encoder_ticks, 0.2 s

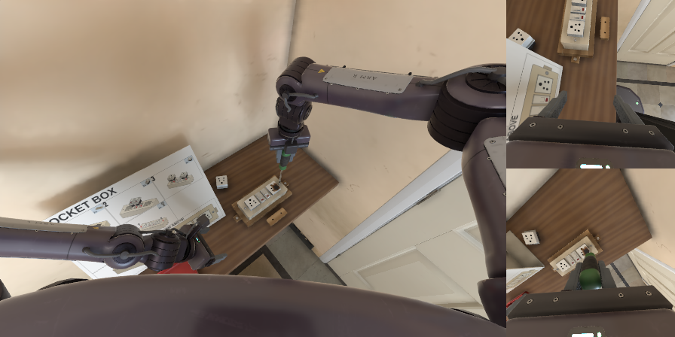R joints 91 14 -109 72 -72 7 138, 544 -64 209, 0 0 -100, 19 -98 0, 29. L joints 58 67 -122 126 -2 -34 -119, 293 138 92, 32 -37 -87, -75 -66 0, 88. Torso joints 928. Base. Head 4 57. Camera 126 7 776, 55 4 -84, 7 -100 0
3085,2202,806,2862,1223,2125,3617,29,2703,2806,658,3482,2021,1666,690,88,928,0,0,2048,2093,2692

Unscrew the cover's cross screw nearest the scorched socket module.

3106,2199,769,2875,1253,2149,3585,0,2714,2812,654,3491,2012,1664,695,88,923,0,0,2048,2093,2692
